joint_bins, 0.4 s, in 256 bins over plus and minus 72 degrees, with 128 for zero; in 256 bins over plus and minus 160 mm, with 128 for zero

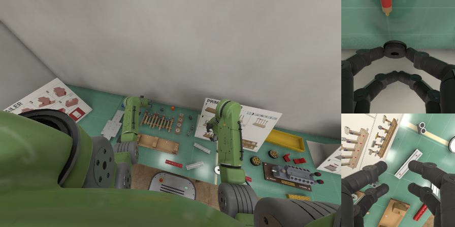R joints -11 -39 83 63 126 136 -67, 421 -147 178, 2 -5 -100, -90 -43 0, 28, tips 18 -22 147, 18 22 147, -18 22 147, -18 -22 147. L joints 22 -5 34 59 33 -61 -102, 615 348 60, 63 0 -78, 1 100 1, 25, tips 18 16 146, 18 -25 146, -18 -5 143, -18 6 143. Torso joints 813. Base. Camera 99 19 845, 50 13 -85, 26 -97 0

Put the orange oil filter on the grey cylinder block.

106 152 112 114 132 111 126 55 128 128 128 128 128 128 128 128 128 128 128 128 123 110 151 142 138 80 144 21 128 128 128 128 128 128 128 128 128 128 128 128 128 128 128 128
